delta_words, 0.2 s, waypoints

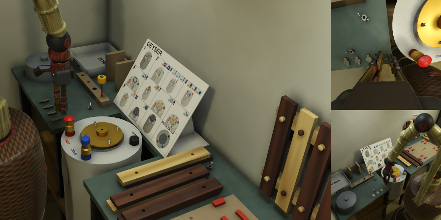R -322 918 1415, -1 100 1, 43 1 -90, 20. Base. Camera 986, 4 54 84, 100 -7 0

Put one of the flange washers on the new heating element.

R right 85 up 25 near 38 tipaway 0 close 3 B499501500
